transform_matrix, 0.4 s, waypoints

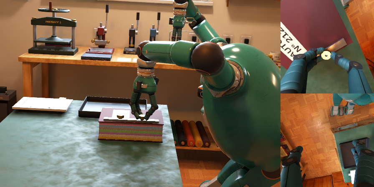R 308 -226 281, 0 0 -100, 0 100 0, 126, tips 0 -75 146, 12 74 147, -12 74 147. L 343 334 96, 0 0 -100, -92 40 0, 13, tips 0 15 144, 12 -15 146, -12 -15 146. Base. Camera 69 1699 538, 20 -95 -25, -97 -22 5
right matrix: -1.000 -0.001 0.002 0.308 -0.001 1.000 0.002 -0.226 -0.002 0.002 -1.000 0.281; gripper: 0.126; thumb: 0.000 -0.075 0.146; index: 0.012 0.074 0.147; middle: -0.012 0.074 0.147
left matrix: -0.399 -0.917 0.005 0.343 -0.917 0.399 0.002 0.334 -0.003 -0.004 -1.000 0.096; gripper: 0.013; thumb: 0.000 0.015 0.144; index: 0.012 -0.015 0.146; middle: -0.012 -0.015 0.146
base: 0.000 0.000 0.000

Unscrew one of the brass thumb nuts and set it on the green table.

right matrix: -1.000 -0.001 0.002 0.309 -0.001 1.000 0.002 -0.226 -0.002 0.002 -1.000 0.280
left matrix: 0.449 -0.893 0.005 0.344 -0.893 -0.449 0.006 0.333 -0.003 -0.007 -1.000 0.098; gripper: 0.000; thumb: 0.000 -0.014 0.126; index: 0.012 0.009 0.134; middle: -0.012 0.010 0.133
